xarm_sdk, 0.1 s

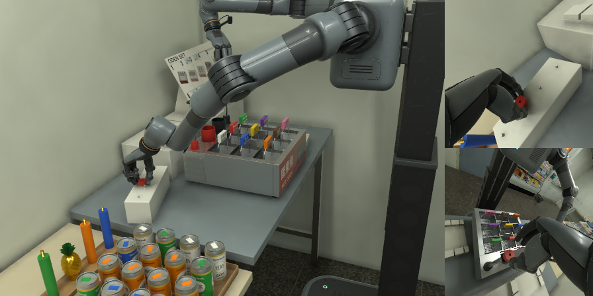R 589 -206 367, 0 0 -100, -70 72 0, 38, tips 16 20 124, 26 75 125, 6 75 125, -13 40 66. L 683 280 100, 0 0 -100, -100 3 0, 28, tips 17 -25 124, 26 -69 125, 6 -69 125, -13 -40 66. Base. Camera -81 1285 741, 39 -83 -40, -91 -40 -5
right.set_servo_cartesian([589.1, -205.7, 367.4, 179.9, 0.1, -135.7])
right.set_gripper_position(340)
right.move_thumb(16.3, 19.7, 123.5)
right.move_index(26.0, 74.6, 124.8)
right.move_middle(5.6, 74.7, 124.6)
right.move_ring(-13.1, 40.1, 66.2)
left.set_servo_cartesian([682.8, 279.7, 99.6, 179.8, 0.2, -91.5])
left.set_gripper_position(248)
left.move_thumb(16.8, -24.9, 123.9)
left.move_index(25.6, -69.4, 124.9)
left.move_middle(5.6, -69.4, 124.6)
left.move_ring(-13.1, -40.3, 66.5)
base.move(0.0, 0.0, 0.0)

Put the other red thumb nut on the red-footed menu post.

right.set_servo_cartesian([588.8, -205.7, 367.6, 179.9, 0.1, -135.7])
right.set_gripper_position(344)
right.move_thumb(17.1, 19.9, 123.5)
right.move_index(25.9, 75.0, 124.8)
right.move_ring(-13.2, 40.1, 66.3)
left.set_servo_cartesian([681.9, 279.1, 98.3, 180.0, 0.2, -91.5])
left.set_gripper_position(165)
left.move_thumb(16.8, -29.3, 123.9)
left.move_index(24.6, -63.3, 124.9)
left.move_middle(5.6, -64.3, 124.6)
left.move_ring(-13.3, -40.4, 66.0)
